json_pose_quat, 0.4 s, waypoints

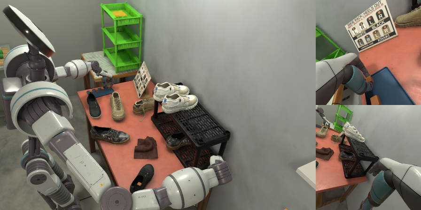R 698 -564 301, 12 13 -98, 70 69 17, 119, tips 21 -12 152, 30 128 154, 6 128 155. L 612 781 33, 0 0 -100, -100 -7 0, 5, tips 21 -44 153, 23 -85 155, 9 -55 92. Base. Camera -20 -1189 1399, 40 69 -61, 88 -46 7
{"right": {"position": [0.698, -0.564, 0.301], "rotation": [0.032, 0.382, 0.920, 0.082], "gripper": 0.119, "thumb": [0.021, -0.012, 0.152], "index": [0.030, 0.128, 0.154], "middle": [0.006, 0.128, 0.155]}, "left": {"position": [0.612, 0.781, 0.033], "rotation": [0.000, -0.733, 0.680, -0.003], "gripper": 0.005, "thumb": [0.021, -0.044, 0.153], "index": [0.023, -0.085, 0.155], "middle": [0.009, -0.055, 0.092]}, "base": [0.000, 0.000, 0.000]}

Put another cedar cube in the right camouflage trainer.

{"right": {"position": [0.698, -0.564, 0.302], "middle": [0.006, 0.129, 0.155]}, "left": {"position": [0.598, 0.741, 0.094], "rotation": [-0.004, -0.712, 0.702, 0.002], "gripper": 0.000, "thumb": [0.022, -0.055, 0.150], "index": [0.024, -0.073, 0.152], "middle": [0.009, -0.055, 0.087]}}
